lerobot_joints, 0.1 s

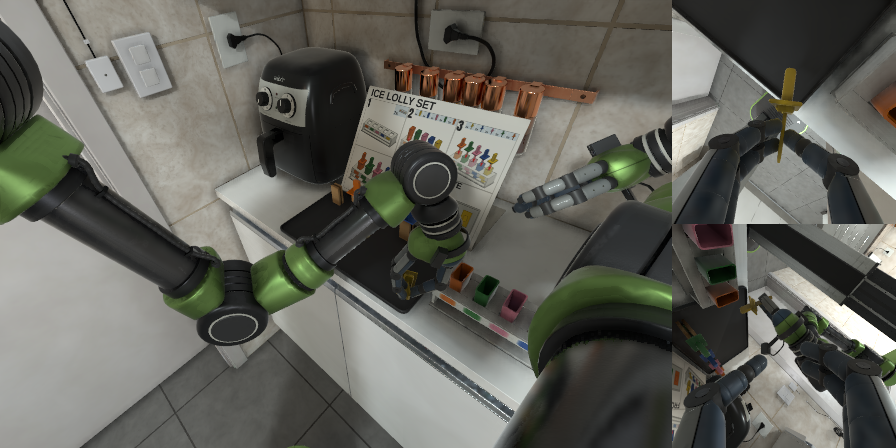R joints -7 64 33 43 -103 -163, 640 2 1171, -80 45 -41, -60 -46 66, 36, tips 0 -27 146, 12 26 146, -12 26 147. L joints -17 15 109 16 -105 160, 485 76 1010, -29 14 -95, 66 -69 -30, 0, tips 0 7 145, 12 -10 147, -12 -10 147. Torso joints 698. Base. Camera 218 -169 1489, 36 66 -66, 83 -54 -9
{"right_j1.pos": -7.5, "right_j2.pos": 63.6, "right_j3.pos": 33.3, "right_j4.pos": 42.9, "right_j5.pos": -103.1, "right_j6.pos": -163.3, "right_grip.pos": 29, "right_thumb_x.pos": 0.0, "right_thumb_y.pos": -27.1, "right_thumb_z.pos": 145.6, "right_index_x.pos": 11.5, "right_index_y.pos": 25.9, "right_index_z.pos": 146.5, "right_middle_x.pos": -11.5, "right_middle_y.pos": 26.3, "right_middle_z.pos": 146.7, "left_j1.pos": -17.0, "left_j2.pos": 14.7, "left_j3.pos": 108.8, "left_j4.pos": 15.6, "left_j5.pos": -105.3, "left_j6.pos": 160.3, "left_grip.pos": 0, "left_thumb_x.pos": 0.0, "left_thumb_y.pos": 6.5, "left_thumb_z.pos": 144.9, "left_index_x.pos": 11.5, "left_index_y.pos": -9.7, "left_index_z.pos": 146.5, "left_middle_x.pos": -11.5, "left_middle_y.pos": -10.0, "left_middle_z.pos": 146.5, "t1.pos": 698.2, "forward.pos": 0.0, "left.pos": 0.0, "turn_left.pos": 0.0}

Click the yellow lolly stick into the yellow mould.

{"right_j1.pos": -7.5, "right_j2.pos": 63.6, "right_j3.pos": 33.4, "right_j4.pos": 42.9, "right_j5.pos": -103.1, "right_j6.pos": -163.3, "right_grip.pos": 28, "right_thumb_x.pos": 0.0, "right_thumb_y.pos": -27.2, "right_thumb_z.pos": 145.5, "right_index_x.pos": 11.5, "right_index_y.pos": 26.0, "right_index_z.pos": 146.4, "right_middle_x.pos": -11.5, "right_middle_y.pos": 25.8, "right_middle_z.pos": 146.6, "left_j1.pos": -12.8, "left_j2.pos": 13.8, "left_j3.pos": 113.9, "left_j4.pos": 28.8, "left_j5.pos": -103.1, "left_j6.pos": 148.9, "left_grip.pos": 0, "left_thumb_x.pos": 0.0, "left_thumb_y.pos": -3.3, "left_thumb_z.pos": 140.5, "left_index_x.pos": 11.5, "left_index_y.pos": -1.7, "left_index_z.pos": 143.5, "left_middle_x.pos": -11.5, "left_middle_y.pos": -2.0, "left_middle_z.pos": 143.6, "t1.pos": 698.1, "forward.pos": 0.0, "left.pos": 0.0, "turn_left.pos": 0.0}
